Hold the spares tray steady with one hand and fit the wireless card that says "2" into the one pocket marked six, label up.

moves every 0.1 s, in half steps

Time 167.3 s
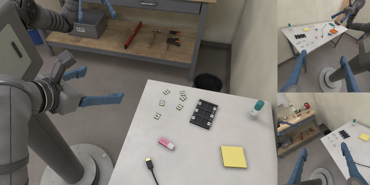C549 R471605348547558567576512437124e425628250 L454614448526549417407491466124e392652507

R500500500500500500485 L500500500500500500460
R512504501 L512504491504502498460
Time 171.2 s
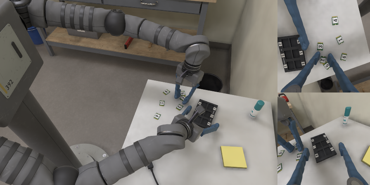C549 R556680366558554560572500430109e441652297 L539684392487598488431500572028e474614439

L500514500
R500506500498498500500
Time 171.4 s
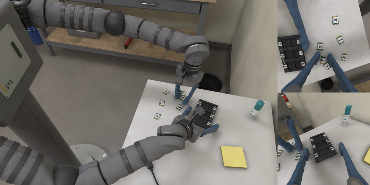C549 R557681366559554560572500430109e441652297 L539684392488598488431500572027e474614439

hold
hold
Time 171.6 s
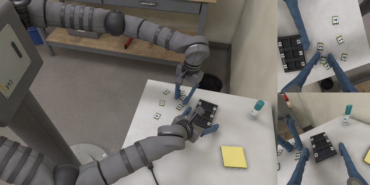C549 R557682366558555560572500431109e441651297 L539684392488599488431500572027e474614439

hold
R502500500500500500468 L500512500500500500490
L500512500500500500490
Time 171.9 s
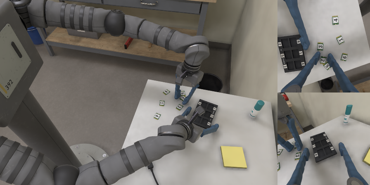C549 R556682366558555560572500431109e441651297 L539684392488599488431500572027e474614439

L500512500500500500490
hold
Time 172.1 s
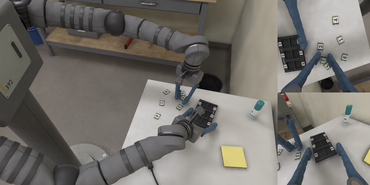C549 R557681366558555560572500431082e441651297 L539684392488599488431500572018e474614439

L498512500500500502491
hold
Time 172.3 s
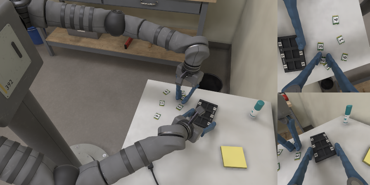C549 R557681366558555560572500431081e441651297 L540684392488599488431500572015e474614439

R500502500502500500495
hold
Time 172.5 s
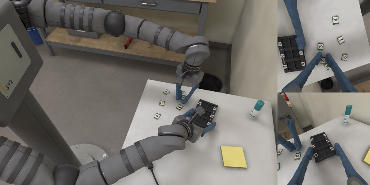C549 R557681366558555560572500431081e441651297 L540684392488599488431500573015e474614438

hold
R500504500
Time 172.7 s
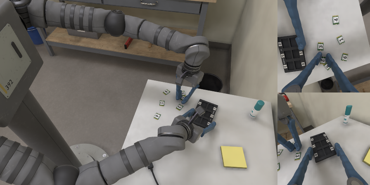C549 R557681366558554561572500431081e441652297 L540684392488599488431500572014e474614438

hold
hold
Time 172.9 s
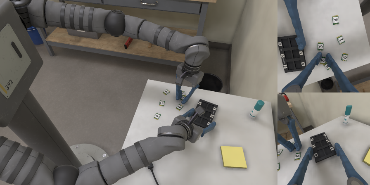C549 R557681366558554561572500431081e441652297 L540684392488599488431500572014e474614438

R496506500500496502500 L498496500498492502500e498508506
R492506500500488502500 L502480498496484502500
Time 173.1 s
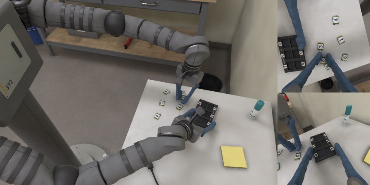C549 R557681366558554561572500431081e441652297 L540684392488599488431500572014e474614439

R486506503500480502500 L510458490492466502500
R482506503500474502500 L521440479490454502500
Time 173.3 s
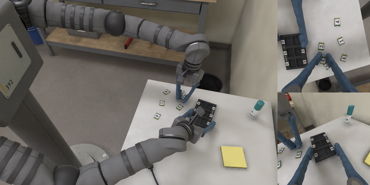C549 R556681366556554563575500434081e441651296 L540683392488598486427500568014e474614440

R480506503500472502500 L534448462488444505500
R480506501498470502500 L544468452486442507500
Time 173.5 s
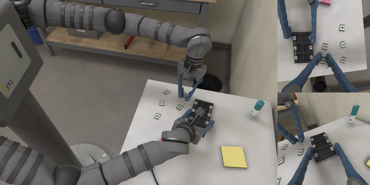C549 R554681367550554568581500441081e443649296 L542676389490597480415502553014e474612439

R482506501498472502500 L544498452486444507500
R484506501500474502500 L538520462488450505500
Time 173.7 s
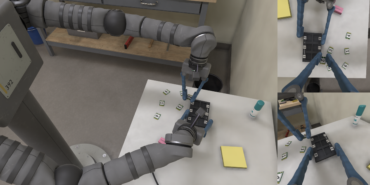C549 R553681367544554572586500448081e444647296 L546675384491596474407501538014e474610432

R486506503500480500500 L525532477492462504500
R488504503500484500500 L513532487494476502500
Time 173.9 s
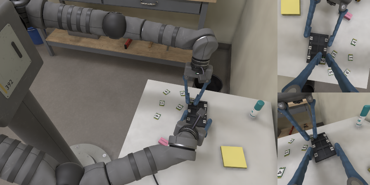C549 R552681367540554574588500453081e446645296 L548677382492595471404501528014e474610427

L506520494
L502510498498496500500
